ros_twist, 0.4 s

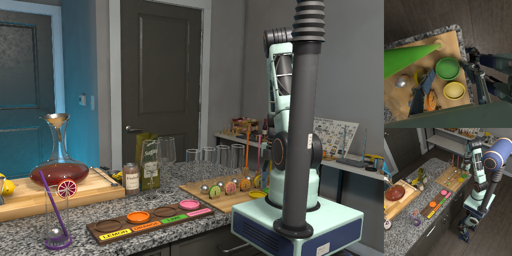R 333 -267 954, 0 0 -100, -100 0 0, 82. Base. Camera -521 728 1397, 81 -56 -16, -57 -82 2

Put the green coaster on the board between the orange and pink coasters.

twist: {linear: {x: 0.000, y: 0.000, z: -0.001}, angular: {x: 0.00, y: 0.00, z: 0.00}}
gripper: {position: 0.066}
cmd_vel: {linear: {x: 0.000, y: 0.000}, angular: {z: 0.000}}
